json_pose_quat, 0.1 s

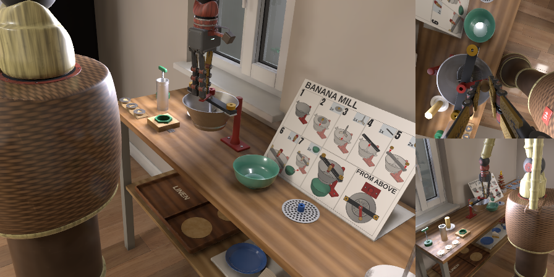R 448 -112 250, 0 0 -100, -98 -19 0, 20. Base. Camera -289 -886 665, 62 62 -48, 73 -69 5
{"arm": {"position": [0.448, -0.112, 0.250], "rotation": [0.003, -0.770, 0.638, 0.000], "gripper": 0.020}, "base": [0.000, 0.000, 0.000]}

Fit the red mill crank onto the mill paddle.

{"arm": {"position": [0.447, -0.112, 0.248], "gripper": 0.001}}
